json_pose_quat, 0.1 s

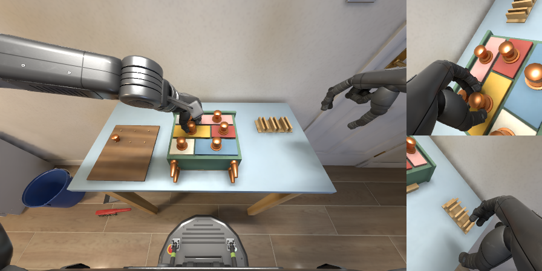R 380 -345 229, 0 0 -100, 94 33 0, 55, tips 15 12 125, 24 81 125, 6 82 125, -10 40 66, -22 39 59. L 428 39 135, 0 0 -100, -85 53 0, 30, tips 15 -24 125, 24 -69 126, 6 -69 125, -10 -41 66, -21 -40 59. Base. Head 0 46. Camera 132 -1 468, 60 0 -80, 0 -100 0
{"right": {"position": [0.380, -0.345, 0.229], "rotation": [0.001, -0.578, -0.816, 0.002], "gripper": 0.055, "thumb": [0.015, 0.012, 0.125], "index": [0.024, 0.081, 0.125], "middle": [0.006, 0.082, 0.125], "ring": [-0.010, 0.040, 0.066], "little": [-0.022, 0.039, 0.059]}, "left": {"position": [0.428, 0.039, 0.135], "rotation": [0.002, 0.484, -0.875, -0.001], "gripper": 0.030, "thumb": [0.015, -0.024, 0.125], "index": [0.024, -0.069, 0.126], "middle": [0.006, -0.069, 0.125], "ring": [-0.010, -0.041, 0.066], "little": [-0.021, -0.040, 0.059]}, "base": [0.000, 0.000, 0.000], "head": [0.001, 0.800]}

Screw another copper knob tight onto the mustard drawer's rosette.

{"right": {"position": [0.381, -0.345, 0.230], "thumb": [0.015, 0.011, 0.125], "little": [-0.021, 0.039, 0.059]}, "left": {"position": [0.430, 0.038, 0.136], "rotation": [0.002, 0.668, -0.744, -0.002], "thumb": [0.015, -0.023, 0.125], "middle": [0.006, -0.070, 0.125], "little": [-0.021, -0.040, 0.060]}}
